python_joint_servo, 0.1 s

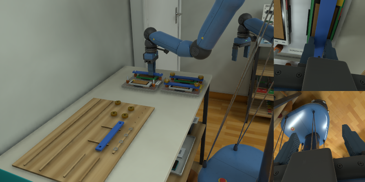R joints 16 -29 137 0 -108 -1, 243 -262 81, 0 0 -100, -26 -97 0, 94. L joints -2 20 82 0 -102 21, 555 203 55, 0 0 -100, 34 -94 0, 23. Torso joints 713. Base. Camera -324 1152 567, 66 -61 -44, -70 -71 -6
right.servo_j([0.276, -0.507, 2.390, 0.001, -1.884, -0.015])
right.gripper.move(0.094)
left.servo_j([-0.028, 0.343, 1.439, -0.002, -1.784, 0.372])
left.gripper.move(0.023)
torso.move(0.713)
base.move(0.000, 0.000, 0.000)

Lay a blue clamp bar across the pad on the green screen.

left.servo_j([-0.028, 0.340, 1.415, -0.002, -1.755, 0.372])
left.gripper.move(0.014)
